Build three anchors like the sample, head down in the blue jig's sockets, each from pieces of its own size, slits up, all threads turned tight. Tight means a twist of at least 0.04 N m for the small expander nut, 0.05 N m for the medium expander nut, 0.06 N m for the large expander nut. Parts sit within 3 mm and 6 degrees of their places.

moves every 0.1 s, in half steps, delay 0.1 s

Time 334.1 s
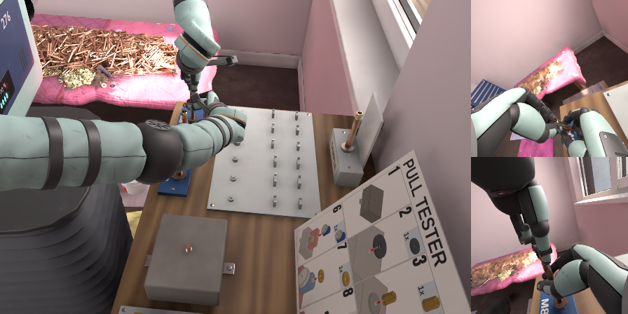C547 R479654437421545540545500589000t513530605i514547605m505537562e475601341 L481643436500600500539500408000t515470604i514451605m506463557e466564472

L497496500t498490497i502512496m500500498
L497496500500496500500t500496499i501504499m499500500
L499496498500494500500t501500500i500499500m500500501
L499496498500494500500t500501500i500498500
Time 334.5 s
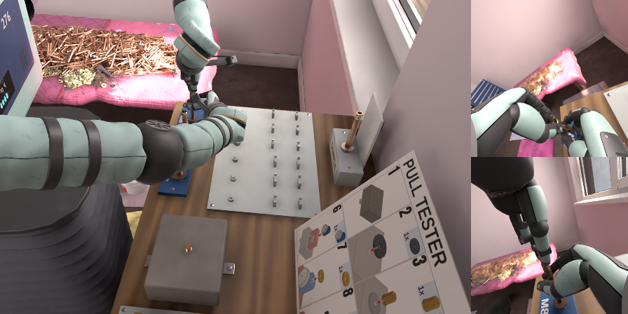C547 R479654437421545540545500589000t513530605i514547605m505537562e475601341 L481642436500600500541500409002t515471604i513451606m505463556e466564472

L498496497500494500500t500501499i500498499
L498496497500492500500t500502499i500498499
L499498498500490500500t500503500i500497500
L500498500500482500500
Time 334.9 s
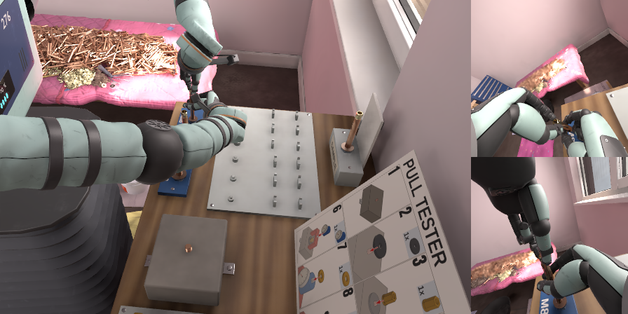C547 R479654437421545540545500589000t513530605i514547605m505537562e475601341 L481642436499600500546500411005t515473604i513449605m506463557e466565472

L500498500500474500500t499502500i500497500m500500502
L499498498500482500500
Lt498501500
Li499500500m500500502
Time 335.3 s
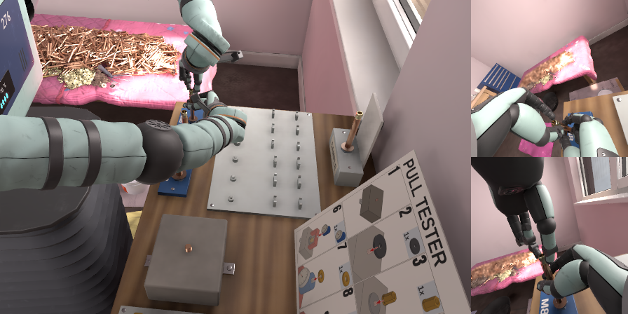C547 R479654437421545540545500589000t513530605i514547605m505537562e475601341 L481643436499600500557500418009t514475604i513446605m506463559e465566473

hold
L496496498500498500500t499499500m500501503
L496496498500488500500t499496500i500504500
L496496498502482499500t500496500
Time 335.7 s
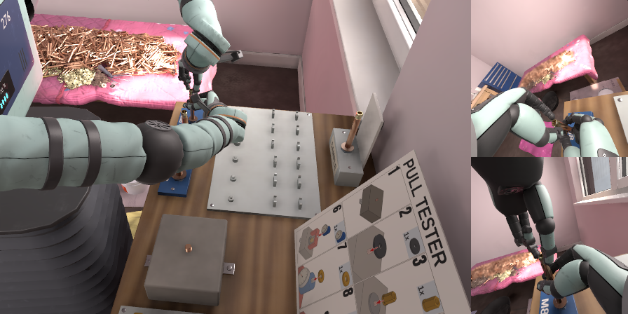C547 R479654437421545540545500589000t513530605i514547605m505537562e475601341 L481643436499600500560500420007t513475604i513446605m506464562e465567473

Lt500496500i500504500
L498496497500504500500t500497500i500504500
L498496497500520500500t500497500i500504500
L499496498500534500500t500501500i500501500
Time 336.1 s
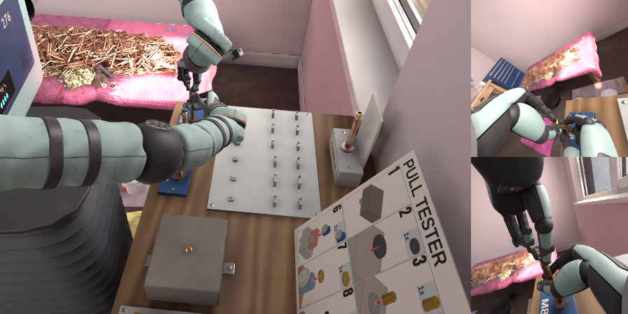C547 R479654437421545540545500589000t513530605i514547605m505537562e475601341 L481642436500600500559500419002t513471604i513450606m506464562e465566473

L499496498500540500500t501495498i501506498m500500499
L499498498500536500500t501488496i502511496m500500498
L499496498500522500500t501484494i502514494m500500497
L496496498500508500500t500486495
